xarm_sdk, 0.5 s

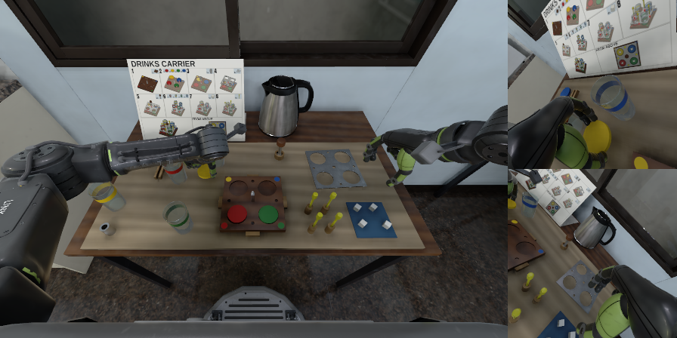R 390 -298 217, 1 0 -100, 97 25 1, 60, tips 15 9 124, 24 84 125, 6 84 125, -10 41 66, -22 39 59. L 507 155 71, 0 0 -100, -71 -71 0, 50, tips 15 -13 124, 24 -77 125, 7 -78 125, -10 -42 57, -22 -41 51. Base. Head 0 52. Camera 97 -1 586, 62 0 -78, 0 -100 0
right.set_servo_cartesian([390.4, -297.9, 216.7, 179.6, 0.1, 104.7])
right.set_gripper_position(529)
right.move_thumb(14.8, 9.2, 124.2)
right.move_index(24.0, 84.2, 125.4)
right.move_middle(5.9, 83.8, 125.0)
right.move_ring(-9.7, 40.8, 66.3)
right.move_little(-21.7, 39.4, 59.4)
left.set_servo_cartesian([506.6, 155.0, 71.0, 180.0, 0.2, -44.9])
left.set_gripper_position(443)
left.move_thumb(14.8, -12.6, 124.1)
left.move_index(23.9, -77.2, 125.4)
left.move_middle(6.5, -78.2, 125.0)
left.move_ring(-9.7, -41.7, 56.6)
left.move_little(-21.5, -41.1, 51.3)
base.move(0.0, 0.0, 0.0)
head.move(0.0, 51.6)

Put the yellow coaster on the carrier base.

right.set_servo_cartesian([390.5, -298.1, 216.5, 179.6, 0.0, 104.7])
right.move_thumb(14.7, 9.4, 124.2)
right.move_middle(5.9, 83.9, 125.1)
right.move_ring(-9.7, 40.8, 66.4)
right.move_little(-21.5, 39.4, 59.5)
left.set_servo_cartesian([504.3, 149.9, 138.6, 180.1, 0.2, -47.8])
left.set_gripper_position(312)
left.move_thumb(16.1, -27.2, 122.3)
left.move_index(22.8, -70.2, 124.4)
left.move_middle(5.6, -70.0, 123.1)
left.move_ring(-10.5, -42.4, 55.8)
left.move_little(-21.4, -41.9, 50.6)
base.move(0.1, 0.0, 0.0)
